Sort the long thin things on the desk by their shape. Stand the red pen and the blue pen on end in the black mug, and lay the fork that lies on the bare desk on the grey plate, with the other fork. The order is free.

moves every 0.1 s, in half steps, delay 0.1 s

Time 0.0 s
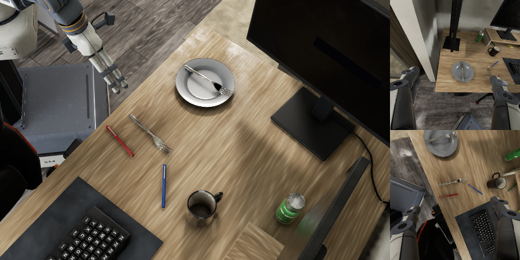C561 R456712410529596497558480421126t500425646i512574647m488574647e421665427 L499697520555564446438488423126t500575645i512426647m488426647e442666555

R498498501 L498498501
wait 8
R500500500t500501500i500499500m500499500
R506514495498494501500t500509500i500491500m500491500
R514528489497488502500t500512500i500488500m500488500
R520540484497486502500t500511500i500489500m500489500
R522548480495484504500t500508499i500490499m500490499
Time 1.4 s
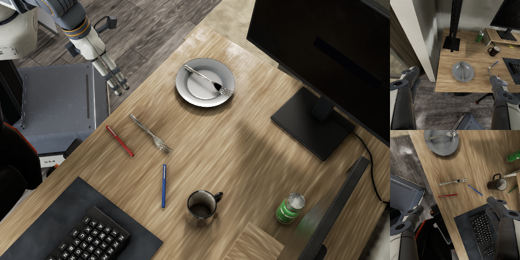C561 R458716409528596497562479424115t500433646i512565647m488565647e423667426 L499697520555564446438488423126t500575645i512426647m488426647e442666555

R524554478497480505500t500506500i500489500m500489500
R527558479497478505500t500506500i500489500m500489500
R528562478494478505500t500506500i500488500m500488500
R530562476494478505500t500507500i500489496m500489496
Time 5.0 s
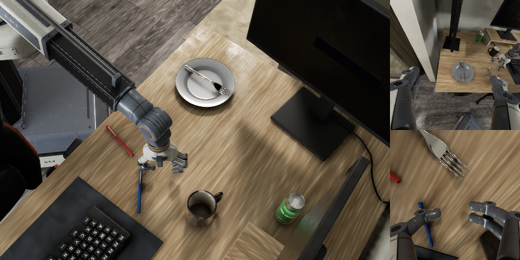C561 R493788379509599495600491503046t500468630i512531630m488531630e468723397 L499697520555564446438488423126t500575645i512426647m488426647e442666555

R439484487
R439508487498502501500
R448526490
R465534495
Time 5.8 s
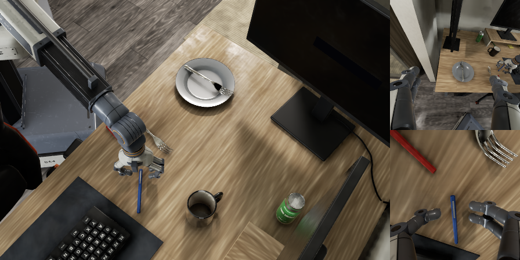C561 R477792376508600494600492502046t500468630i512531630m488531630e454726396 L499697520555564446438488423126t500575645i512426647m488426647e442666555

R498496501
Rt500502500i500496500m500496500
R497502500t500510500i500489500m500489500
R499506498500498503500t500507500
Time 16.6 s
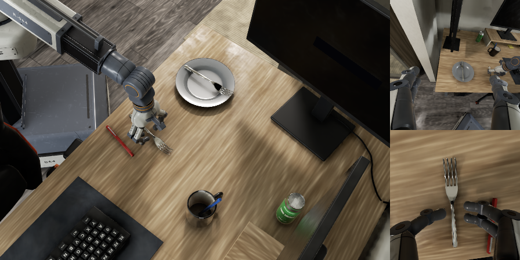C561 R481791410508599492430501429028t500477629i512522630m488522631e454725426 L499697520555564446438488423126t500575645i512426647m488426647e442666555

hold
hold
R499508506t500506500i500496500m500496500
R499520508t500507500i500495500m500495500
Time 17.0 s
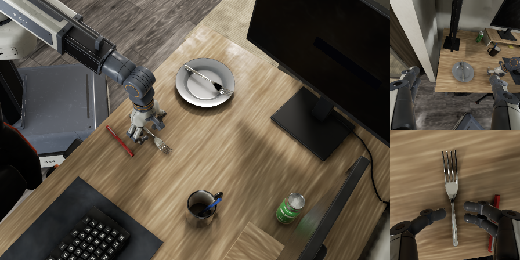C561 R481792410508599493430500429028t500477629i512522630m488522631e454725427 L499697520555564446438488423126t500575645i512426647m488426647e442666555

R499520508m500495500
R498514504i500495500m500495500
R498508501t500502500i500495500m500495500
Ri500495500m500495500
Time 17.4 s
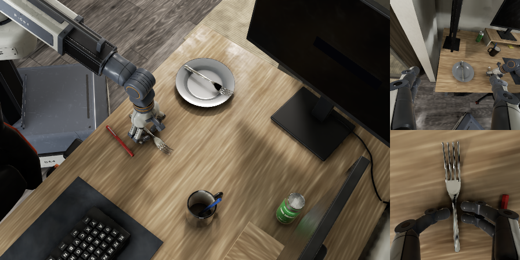C561 R481796412508599493430500429016t500483629i512517630m488517631e454729428 L499697520555564446438488423126t500575645i512426647m488426647e442666555

R498500501t500503500i500495500m500495500
Rt500503500i500495500m500495500
Rt500504500i500495500m500496500
Rt500504500i500495500m500496501
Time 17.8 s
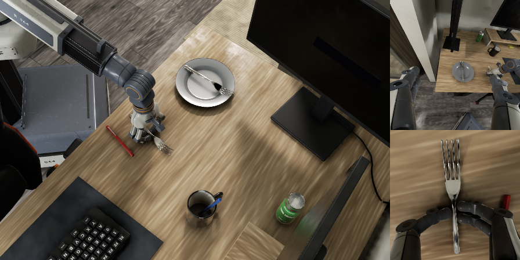C561 R481797412508599493430500429008t500486629i512511630m488511630e454729427 L499697520555564446438488423126t500575645i512426647m488426647e442666555

Rt500499500i500495500m500501501
Rt500501499i500499499m500499500
Rt500503498i500498498m500498499
Rt500505496i500498497m500497498
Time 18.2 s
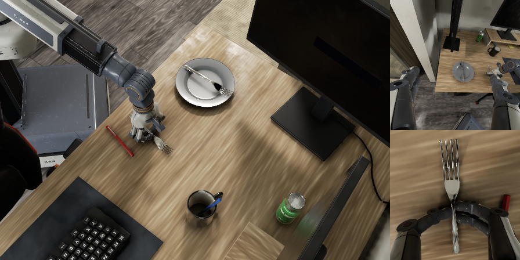C561 R481797412508599493430500428005t500486630i512508631m488509630e454729427 L499697520555564446438488423126t500575645i512426647m488426647e442666555

Rt500505497
R500496500i500496498m500496498
R502478503500498500500m500496499
R507458509
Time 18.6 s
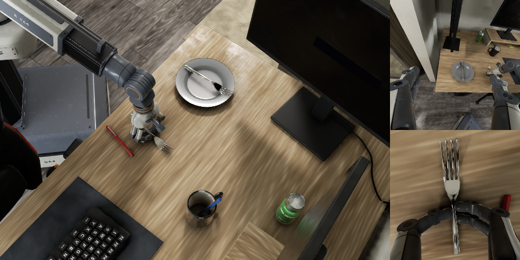C561 R481797412508599493430500428003t500488629i512508630m488509629e454729427 L499697520555564446438488423126t500575645i512426647m488426647e442666555

R520452525502498499500
R535454541502496499500
R553464560503494498500
R566472573503492498500
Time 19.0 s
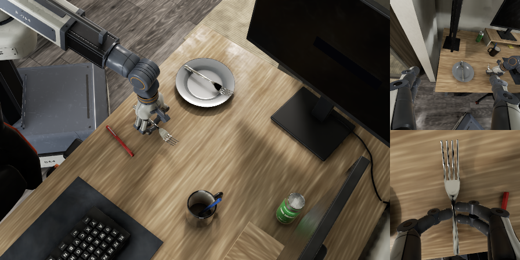C561 R485788417508599494432501427003t500488629i512508630m488509630e458723431 L499697520555564446438488423126t500575645i512426647m488426647e442666555

R570482578503492498500
R574488579505494496500
R574494579505494496500
R571498579505492496500
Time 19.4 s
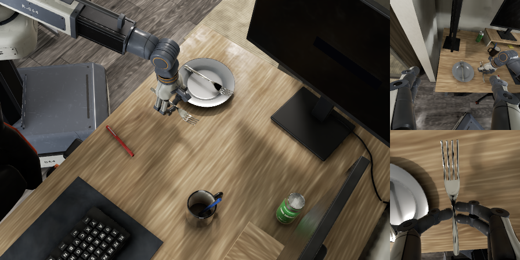C561 R500785433510599497436504424003t500488629i512508630m488508630e470720442 L499697520555564446438488423126t500575645i512426647m488426647e442666555

R566502573503492495500
R560506565502494496500
R548508554503496498500
R535506541503496498500
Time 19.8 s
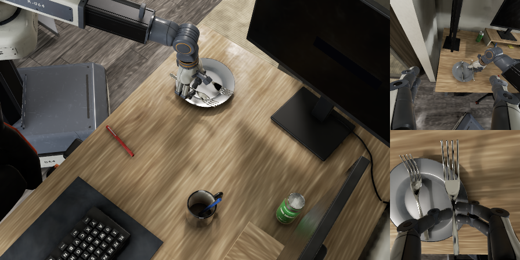C561 R514785448512599499440507421003t500488629i512508630m488508630e482721453 L499697520555564446438488423126t500575645i512426647m488426647e442666555

R519502523
hold
hold
hold
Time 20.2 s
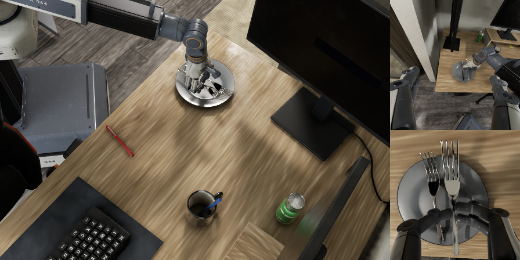C561 R520787454513599501441508420003t500488629i512508630m488508630e487722457 L499697520555564446438488423126t500575645i512426647m488426647e442666555

hold
R501510504
R504524505502498499500
R504522505
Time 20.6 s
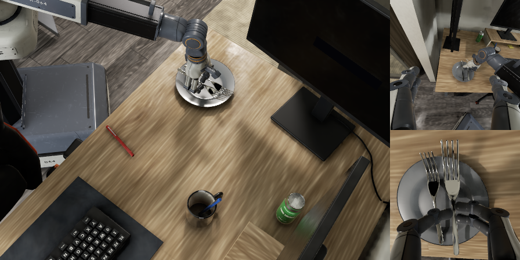C561 R520788454513599501441509420003t500488629i512508630m488508630e487723457 L499697520555564446438488423126t500575645i512426647m488426647e442666555

R501512502
R498504501
hold
hold
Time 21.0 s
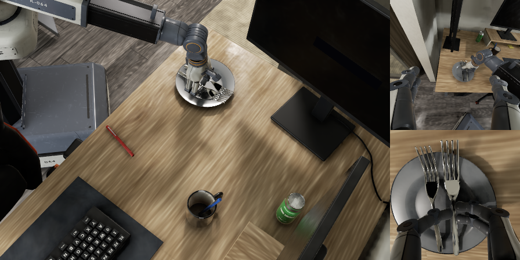C561 R520792455514599502442509419003t500488629i512508630m488508630e488726457 L499697520555564446438488423126t500575645i512426647m488426647e442666555

R497498500t500503499i500497498
Rt500501500i500499500m500499500
Rt500499500i500501500m500501500
R498494501t500498499i500502500m500502500
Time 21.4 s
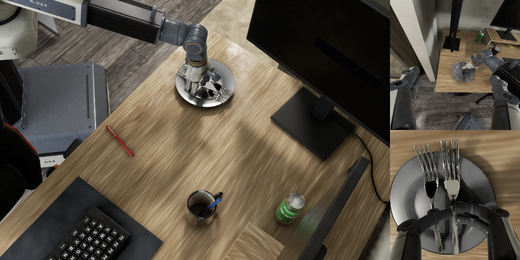C561 R520792455514599502442509419004t500488629i512508630m488509630e487726457 L499697520555564446438488423126t500575645i512426647m488426647e442666555

R498492501t500497500i500504500m500504500
R498486501t500496500i500505500m500505500
R496472498t500490501i500512500m500511500
R492456493t500492501
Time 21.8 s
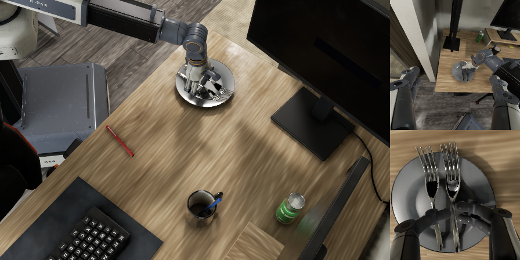C561 R520791455514599502442509419011t500484629i512512631m488512630e487725457 L499697520555564446438488423126t500575645i512426647m488426647e442666555

R477450477497502500500t500495500
R459452458496506501500
R440466438497508502500
R430482425497508502500
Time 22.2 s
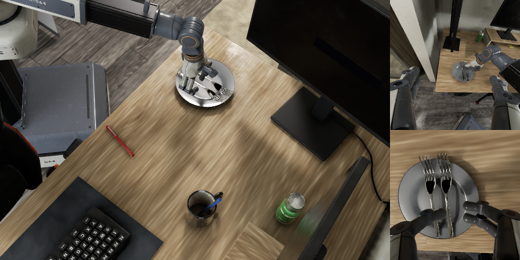C561 R516782450514599500440508420027t500477629i512521631m488521630e483718454 L499697520555564446438488423126t500575645i512426647m488426647e442666555

R425496419497508502500
R424504417497508502500
R422508419497508502500
R422508419497508502500
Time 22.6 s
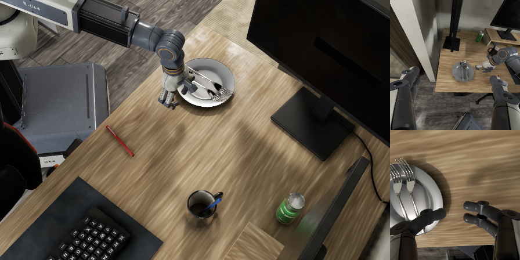C561 R501780433512599497436506424028t500477629i512522631m488521630e469716442 L499697520555564446438488423126t500575645i512426647m488426647e442666555

R422506419497508502500
R424508420495508504500
R424514420495508504500
R428520422497508502500
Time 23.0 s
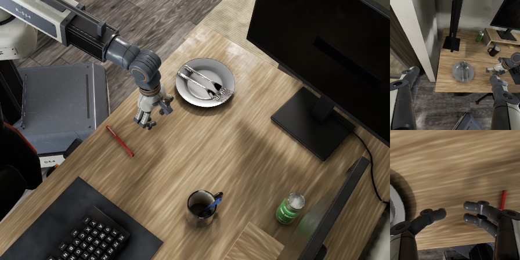C561 R484782416510599495431503428028t500477629i512522631m488521630e456718430 L499697520555564446438488423126t500575645i512426647m488426647e442666555

R433526428497508502500
R440530438497508502500
R453530451496506501500
R464526465
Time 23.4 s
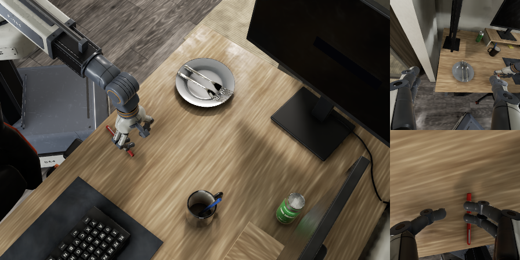C561 R470788400508599493427501432028t500477629i512522631m488521630e445722419 L499697520555564446438488423126t500575645i512426647m488426647e442666555

R481514482498502501500
R493502495
hold
hold
